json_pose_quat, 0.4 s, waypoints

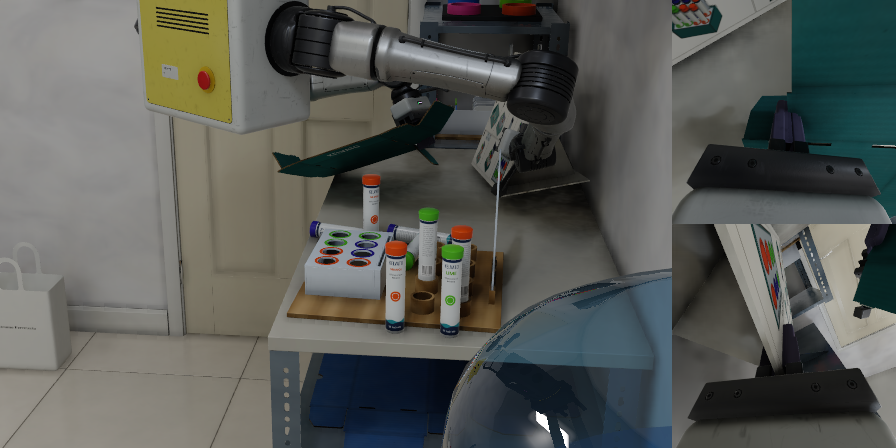R 557 -288 1011, 68 71 -17, -64 69 34, 3. L 535 -58 978, -3 -56 -83, -99 -12 11, 0. Base. Camera -1097 -1389 1528, 67 66 -34, 70 -71 0
{"right": {"position": [0.557, -0.288, 1.011], "rotation": [0.540, -0.172, 0.745, 0.351], "gripper": 0.003}, "left": {"position": [0.535, -0.058, 0.978], "rotation": [0.232, 0.726, -0.622, 0.180], "gripper": 0.000}, "base": [0.000, 0.000, 0.000]}

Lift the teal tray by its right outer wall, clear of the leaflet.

{"right": {"position": [0.540, -0.310, 0.996], "rotation": [0.549, -0.139, 0.737, 0.369], "gripper": 0.000}, "left": {"position": [0.535, -0.058, 0.979], "rotation": [0.232, 0.726, -0.622, 0.179]}}
